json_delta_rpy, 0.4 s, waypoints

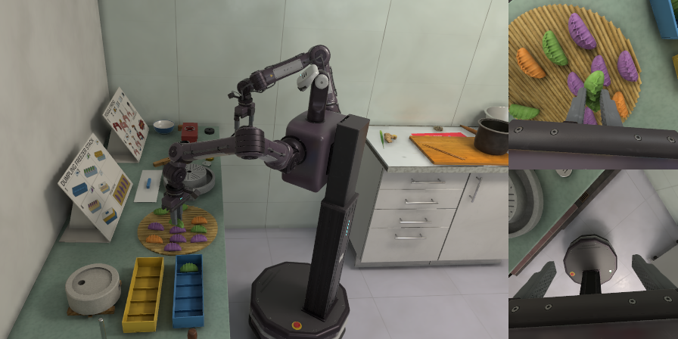R 438 -61 244, 0 0 -100, 0 -100 0, 110. L 339 538 100, 0 -1 -100, -8 100 -1, 19. Base. Camera -536 1470 1055, 44 -75 -50, -84 -54 6

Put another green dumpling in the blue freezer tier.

{"right": {"position": {"x": 0.5, "y": -1.0, "z": -0.4}, "rotation": {"roll": 0.1, "pitch": -0.1, "yaw": 0.0}}, "left": {"position": {"x": -107.7, "y": 87.7, "z": -1.1}, "rotation": {"roll": 0.7, "pitch": 0.3, "yaw": 25.5}, "grip": 0.17}}
